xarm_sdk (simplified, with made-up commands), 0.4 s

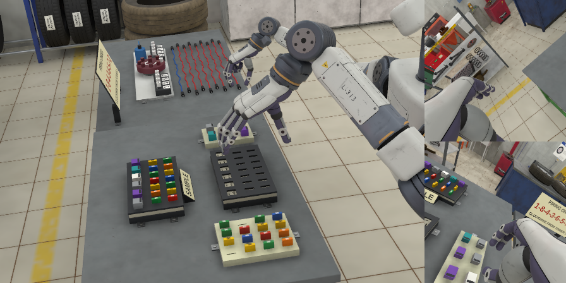R 488 -664 1065, 9 12 -99, 100 -2 8, 37, tips 15 21 124, 24 72 125, 6 73 125, -10 40 66, -21 39 60. L 500 303 1366, 0 0 -100, -100 0 0, 96, tips 15 12 123, 21 -106 124, 4 -106 125, -13 -107 122, -28 -104 102. Base. Camera 563 1287 1922, 2 -87 -49, -100 2 -8
right.set_servo_cartesian([488.1, -664.2, 1064.7, 175.1, -7.2, 89.7])
right.set_gripper_position(324)
right.move_thumb(15.2, 20.9, 124.2)
right.move_index(23.6, 72.0, 125.2)
right.move_middle(6.0, 72.9, 125.4)
right.move_ring(-9.7, 40.5, 66.3)
right.move_little(-20.9, 38.9, 59.9)
left.set_servo_cartesian([500.4, 303.3, 1365.9, -180.0, 0.0, -90.0])
left.set_gripper_position(850)
left.move_thumb(15.1, 12.0, 123.1)
left.move_index(21.1, -105.7, 124.2)
left.move_middle(4.0, -106.2, 125.3)
left.move_ring(-12.5, -106.9, 121.5)
left.move_little(-28.1, -104.4, 102.2)
base.move(0.0, 0.0, 0.0)

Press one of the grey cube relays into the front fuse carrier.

right.set_servo_cartesian([531.1, -681.4, 999.7, 177.9, -2.9, 93.6])
right.set_gripper_position(325)
right.move_thumb(15.1, 20.3, 124.5)
right.move_index(23.8, 71.8, 125.4)
right.move_middle(6.0, 73.0, 125.5)
right.move_ring(-9.7, 40.8, 66.3)
right.move_little(-20.6, 39.0, 60.1)
left.set_servo_cartesian([500.6, 303.4, 1365.8, -180.0, 0.0, -90.0])
base.move(0.0, 0.1, 0.0)
